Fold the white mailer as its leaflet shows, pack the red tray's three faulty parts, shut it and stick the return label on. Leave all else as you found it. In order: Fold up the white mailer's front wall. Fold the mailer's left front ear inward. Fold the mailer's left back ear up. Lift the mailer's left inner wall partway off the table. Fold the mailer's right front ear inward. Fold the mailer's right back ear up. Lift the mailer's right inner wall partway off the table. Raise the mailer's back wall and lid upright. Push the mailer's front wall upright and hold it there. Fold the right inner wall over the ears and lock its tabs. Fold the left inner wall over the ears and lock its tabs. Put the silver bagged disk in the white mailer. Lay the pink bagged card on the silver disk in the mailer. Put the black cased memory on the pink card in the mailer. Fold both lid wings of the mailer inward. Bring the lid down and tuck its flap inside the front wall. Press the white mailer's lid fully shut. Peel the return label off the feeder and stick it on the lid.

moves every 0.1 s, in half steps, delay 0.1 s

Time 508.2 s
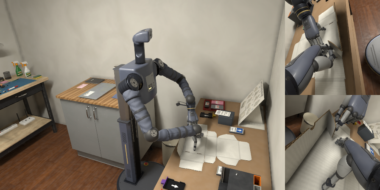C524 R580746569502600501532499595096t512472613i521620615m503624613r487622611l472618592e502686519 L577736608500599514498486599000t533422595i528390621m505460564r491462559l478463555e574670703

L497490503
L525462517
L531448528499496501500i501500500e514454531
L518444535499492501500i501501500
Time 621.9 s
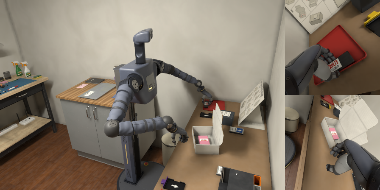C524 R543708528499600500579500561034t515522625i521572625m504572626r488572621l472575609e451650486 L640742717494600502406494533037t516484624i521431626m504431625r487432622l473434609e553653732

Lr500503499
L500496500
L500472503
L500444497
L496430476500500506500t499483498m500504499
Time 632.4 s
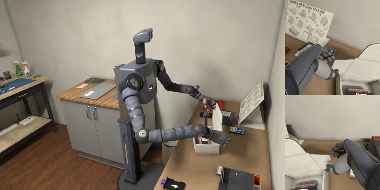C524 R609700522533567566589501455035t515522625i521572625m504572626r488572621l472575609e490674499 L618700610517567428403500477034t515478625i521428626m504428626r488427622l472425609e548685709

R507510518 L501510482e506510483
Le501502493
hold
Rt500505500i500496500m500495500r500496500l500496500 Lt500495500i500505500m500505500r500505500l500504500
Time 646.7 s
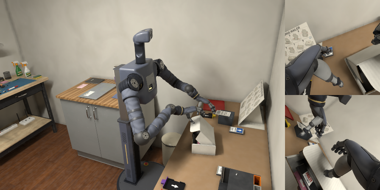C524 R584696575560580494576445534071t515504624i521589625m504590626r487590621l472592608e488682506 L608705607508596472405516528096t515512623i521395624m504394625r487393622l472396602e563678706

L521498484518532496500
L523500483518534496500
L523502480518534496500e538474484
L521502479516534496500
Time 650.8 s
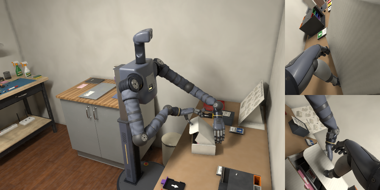C524 R582701577561578485579443524072t515503624i521589625m504590626r487590621l472592608e484689514 L616732568500600500518500598096t515512623i521395624m504394625r487393622l472396602e585672659

R516538496t499500500
R520534494t499501500
R523528492 Lt502501499
R518526493501500507500t499502501 Li502501500
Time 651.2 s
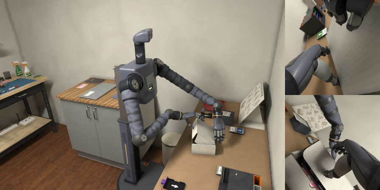C524 R585708576561577485578443524072t515502624i521589625m504590626r487590621l472592608e483690516 L616732568500600500518500598096t515511623i521395624m504394625r487393622l472396602e585672659

R511530494506500523500t499502501 Li502502500
R506532497509500531500t499502501 Lt501502500i501499500
R506532497509500534500t499503500 Lt500495502i500501501m500502500
R504530499507500535500e542480489 Lt500491503i500503501m500503500
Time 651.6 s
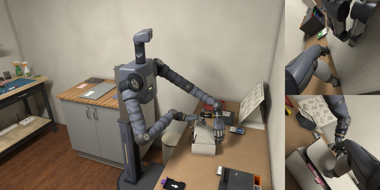C524 R586715576547588488587456522072t515502625i521589625m504590626r487590621l472592608e488689515 L616733568500600500518500598096t515513622i521395624m504394625r487393622l472396602e585672659

R504526499509498537500t500504500
R501520499509498528500
R500512500503500514500i500497501 Lt501500500i501500500m500499500
R500508500500500506500t499505500i500496501 Lt501503499i501499500
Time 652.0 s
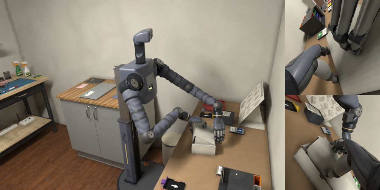C524 R586719576527596494595474520074t516502624i521592624m504590626r487590621l472592608e495685513 L616732568500600500518500598092t514504625i520398625m504396625r487393622l472396602e585672659

Rt498506500 Lt501504499i501498500
R501506499t499506501i501495501m500499500r500494500l500494501 Lt501504499m500499500
Rt499507501r500495500l500497501 Lt501504499i501499500
R497510497499500507500t500503500i500498500r500499500l500499500 Lm500499500
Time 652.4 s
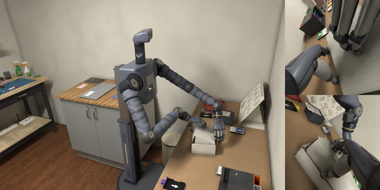C524 R586719576527596494595475520074t516501624i520592625m504590626r487587621l472588609e496685513 L616732568500600500518500598096t514507624i520395624m504395625r487393622l472396602e585672659

R492512494501500513500t500499500i500502500m500502500r500506500l500503499 Lt501503499i501500500
R489516494503500517500t500496500i500503500m500504500r500507500l500504499
R489520494503500520500t500498500i499500500m500500501r500503500 Lt501502500
R490520496503500523500t500498499i499500500m500500501r500502500l500503499
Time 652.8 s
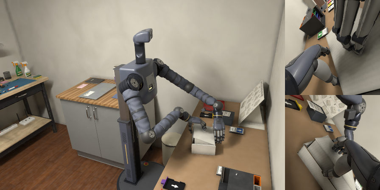C524 R584721575519598496596482520079t516500625i521595625m504593625r487592621l472592608e496684512 L616732568499600500518500598096t514510623i520395624m504394625r487393622l472396602e585672659

R492518497504500521500t500496500i500503500m500503500r500505500l500505498
R493518499503500517500m500503500r500506500l500506497
R494522500501500513500t499497500m500503499
R497516500500500508500l500503499
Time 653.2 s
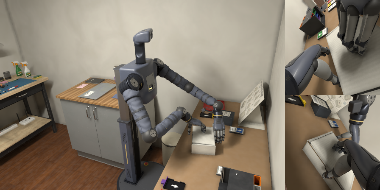C524 R582724575508600499598493520086t516496624i520597625m504597625r487596622l472596607e499683512 L616732568499600500518500598096t514512623i520396625m504394625r487393622l472396602e585672659

hold
Ri500500501
Rm499499501
Lt501500500
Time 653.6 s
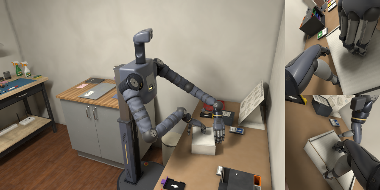C524 R582726575505600499598495520088t515496624i521598625m504599624r487597621l472598605e499683513 L616732568499600500518500598096t514512623i520396625m504394625r487393622l472396602e585672659

Rm499498501
L500500500
R499488499m500498501 L503480500
R500466497t500503500i500499500m500496501r500497500 L507452499t501496501i501504501m500507500r500509500l500508504
R506452483501492501500t500512500i500491499m500489500r500489500l500493503 L511434503500498497500t501489503i500506502m500508500r500512500e521470516
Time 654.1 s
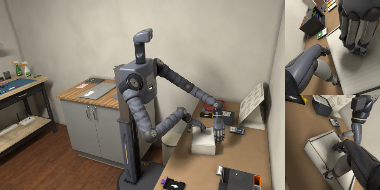C524 R581725575505600499598496520087t515496624i521598626m504598625r487597621l472598605e499683512 L616731568499600500518500598096t515511623i520396625m504394625r487393622l472396602e586672659

R508456463501482501500t500513500i500490500m500489500r500488500l500492503 L510434513500494497500t500481504i500509502m500509500
R514466443500472503500t500512500i500490500m500488500r500488500l500492503 L507450541501484493500t500499500i500496499m500501500r501500500l500498499
R517476432500466503500t500511500i500488500m500489500r500490500l500491501 L504468569501474487500t500496498i500502498m500508500r500506500l500503501
R518480428500464503500t500504500i500489500m500495500r500495500l500493501 L501480586503468486500t500498498i500506498m500512500r500511500l500511503
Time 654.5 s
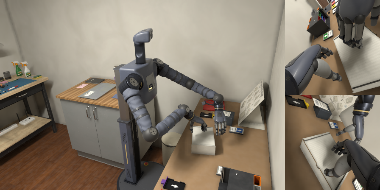C524 R583717570504600499596497529066t515507624i521589625m504587626r487587621l473592608e500675505 L618719570501600500515499599079t515498626i521405627m504403625r487405622l472404606e589667667

R517482429500464503500t500503500i500496500m500495500r500496500l500494500 L500486588504466484500t500493499i500509499m500512500l500501501
R516482428500464503500t500499500m500499500l500495500 L499488586504466484500t500490500i500510500m500512500r500511500l500503501
R516484425500464503500t500507499i500497499m500497499 L500488585503468483500t500489500i500512500m500512500r500512500l500508501
R517482426500464503500t500499500i500499500m500499500 L501488586503468483500t500489500i500512500m500512500r500512500
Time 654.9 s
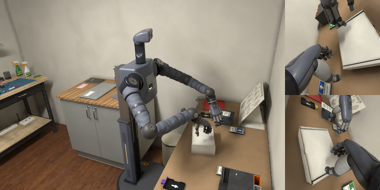C524 R587712552501600500583499556050t515514624i521579626m504578626r487579622l473582609e499664496 L619714591514599505487497599064t515494625i521412625m504416625r487416622l472406607e586665688

R518482428500464503500t500507499i500495499m500497499 L500490588504466484500t500490500i500511500m500510500r500507500l500511500
R517482429500462503500t500499500i501500500m501500500 L500490588503466486500t500490500i500510500m500505500r500506500l500510499
R516482431501464501500 L500490585503466486500t500492500i500505500m500503500l500510500
R510488453501476501500m500501501 L500490585504466484500t500497500i500504500l500505500
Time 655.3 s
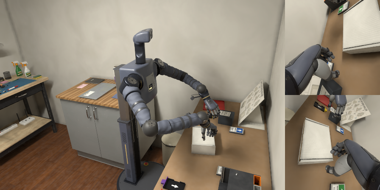C524 R591708536499600500565501576043t515518624i521576625m504576625r487578622l473580609e502657493 L619712610524596511463498593037t515480625i521426626m504429625r487428622l473422609e579662705

R504496482500490500500 L500490585504466484500t500497499i500503499m500502499l500502500
L501488586503468483500t501489497i500508498m500504499l500501500
L501490586503468483500t500499500i500501500m500501500
L503492585497468483500m500499501
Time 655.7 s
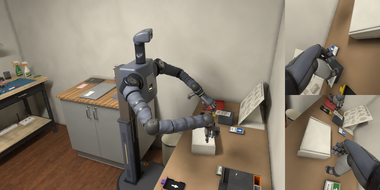C524 R592706529499600500556500583046t515516624i521577625m504577626r487578622l473580609e504656494 L620709629532593520441503580026t515474624i521432625m504432625r487430622l473428609e571657717

L504492581489470483500
L504494569479478484500
L504496555473486484500
L504500544467492484500
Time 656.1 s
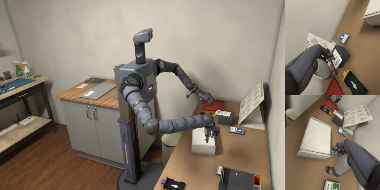C524 R592706530499600500556500583046t515516624i521577625m504577626r487578622l473580609e504656494 L621707645538590521427515567028t515475624i521431625m504431626r487430622l473428609e563647729

L504502533466496486500
L506502525465498487500
L506504523465500487500
L504504521465502487500
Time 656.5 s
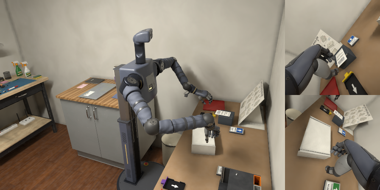C524 R592706530499600500556500583046t515516624i521577625m504577626r487578622l473580609e504656494 L623707654548588499427540555029t515475624i521431625m504431626r487430622l473428609e558635735

L506504520465502487500
L506504520465502487500
L504506518465502487500
L503504511475502492500
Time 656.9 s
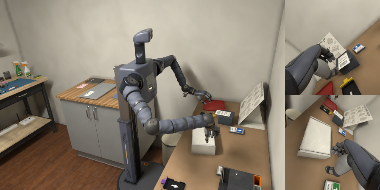C524 R592706530499600500556500583046t515516624i521577625m504577626r487578622l473580609e504656494 L624708657555580476432560543029t515475624i521431625m504431626r487430622l473428609e557632736

hold
hold
hold
hold
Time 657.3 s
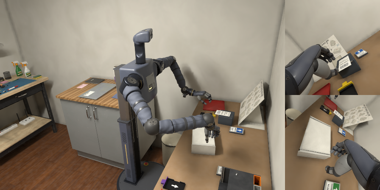C524 R592706530499600500556500583046t515516624i521577625m504577626r487578622l473580609e504656494 L624708659558575467435567537029t515475624i521431625m504431626r487430622l473428609e556634736

L511526494492500486500e494556492
L524554490483500472500e486610480
L527568487482500467500
L527568487483500469500
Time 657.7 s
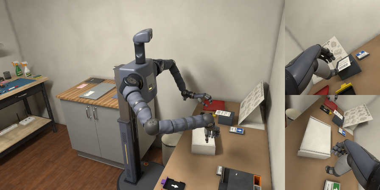C524 R592706530499600500556500583046t515516624i521577625m504577626r487578622l473580609e504656494 L627713657565566463442575532029t515475624i521431625m504431626r487430622l473428609e555645734

L530554482486500475500
L530540479492500483500
L531524480497498492500
L530514482
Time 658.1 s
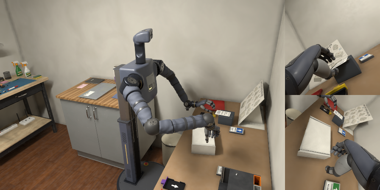C524 R592706530499600500556500583046t515516624i521577625m504577626r487578622l473580609e504656494 L634725653576548457458587524029t515475624i521431625m504431626r487430622l473428609e553667724

L530510484500500500500
L527510487
L517506492
hold
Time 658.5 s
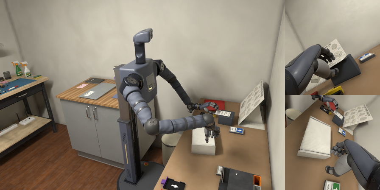C524 R592706530499600500556500583046t515516624i521577625m504577626r487578622l473580609e504656494 L641728650577547457459588523029t515475624i521431625m504431626r487430622l473428609e555672718

hold
Lt500496500i500504500m500505500r500505500l500504500
Lt500495500i500505500m500506500r500506500l500505500
Lt500495500m500506500r500506500l500505500
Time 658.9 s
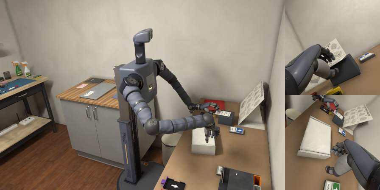C524 R592706530499600500556500583046t515516624i521577625m504577626r487578622l473580609e504656494 L641728649577547457459588523029t515475624i521431625m504431626r487430622l473428609e555673718

Lt500495500i500505500m500506500r500506500l500505500
Lt500496500i500505500m500506500r500506500l500505500
Lt500496500i500505500m500506500r500506500l500505500
Lt500495500i500505500m500506500r500506500l500505500
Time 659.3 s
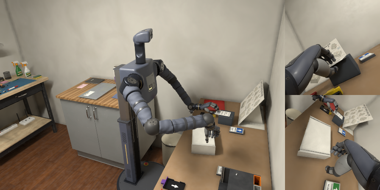C524 R592706530499600500556500583046t515516624i521577625m504577626r487578622l473580609e504656494 L641728649577548457459588523014t515468624i521439625m504440626r487439622l473436609e555673718

Lt500495500i500505500m500506500r500506500l500505500
Lt500495500i500505500m500506500r500506500l500505500
Lt500495500i500506500m500501499l500505500
Lt500495500i500505500l500505500
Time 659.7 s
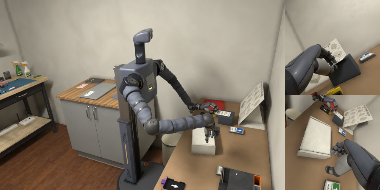C524 R592706530499600500556500583046t515516624i521577625m504577626r487578622l473580609e504656494 L641728649577547457459588523004t515463625i521444626m504445626r487446622l473441609e555673718

Lt500496499i500502499m500503498r500503499l500505500
Lt500494498i500503498m500505499l500506500
Lt501490496i500506497m500506499
Lt501487495i500507497r501503499
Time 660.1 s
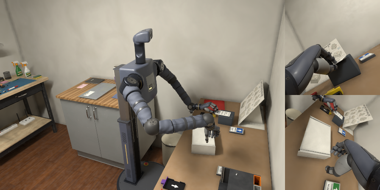C524 R592706530499600500556500583046t515516624i521577625m504577626r487578622l473580609e504656494 L641728649577547457459588523001t515462625i521446626m504446626r487448622l472449610e555673718

L500500500i500505498
L499492501m501505498r501503499
L494482503
L490472504i499505498
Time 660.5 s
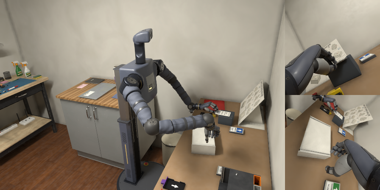C524 R592706530499600500556500583046t515516624i521577625m504577626r487578622l473580609e504656494 L641727649577547457459588523000t515461624i521448625m504447626r487449622l472451609e555672718

L486466508t500490497
L484458510t500491497i499506498
L483456508
L482448510
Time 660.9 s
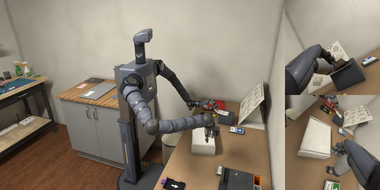C524 R592706530499600500556500583046t515516624i521577625m504577626r487578622l473580609e504656494 L638720651577548457459588524000t515459624i521447625m504448626r488452621l472451609e555666724

L477444508
L470442493499498499500
L463448472499496499500
L460466441500494500500
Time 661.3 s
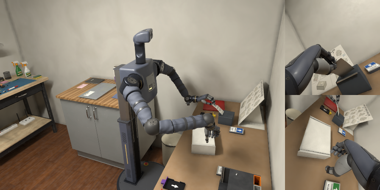C524 R592706530499600500556500583046t515516624i521577625m504577626r487578622l473580609e504656494 L633708652577547457459588523000t515459624i521447625m504448626r488452621l472451609e554657730

L459484414500492500500
L459492402500492500500
L459494400500492500500
L458494401499492499500e490580442
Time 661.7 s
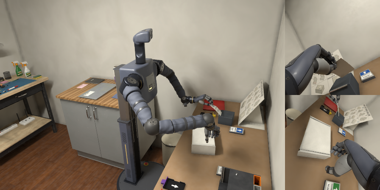C524 R592706530499600500556500583046t515516624i521577625m504577626r487578622l473580609e504656494 L626703638579547461457588521000t515459624i521447625m504448626r488452621l472451609e551665726

L459494402499492499500
L459496402500492500500
L458496401501492501500
L458494401500492500500
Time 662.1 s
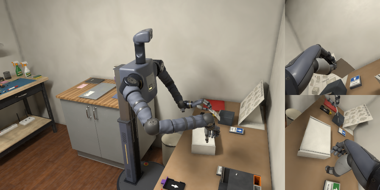C524 R592706530499600500556500583046t515516624i521577625m504577626r487578622l473580609e504656494 L616702614582547467456588517000t515459624i521447625m504448626r488452621l472451609e548683712

L459494402500492500500e483560404
L459494402500492500500e484552400
L459496402501492499500e480544395
L459494402501492499500e476538394
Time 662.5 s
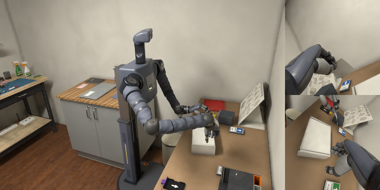C524 R592706530499600500556500583046t515516624i521577625m504577626r487578622l473580609e504656494 L606701593584547472455588514000t515459624i521447625m504448626r488452621l472451609e544697691

L459494402500492500500e474528393
L459498405499492501500e474520393
L462502411500494500500t501492497i500507497e474510401
L473516436500496500500e482504431
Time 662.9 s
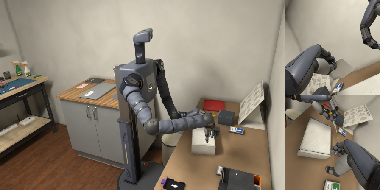C524 R592706530499600500556500583046t515516624i521577625m504577626r487578622l473580609e504656494 L597700572585547478454588511000t515459624i521447625m504448626r488452621l472451609e538703667

L484528467e490500462
L494522489
R500500503 L499508499500500500500
hold
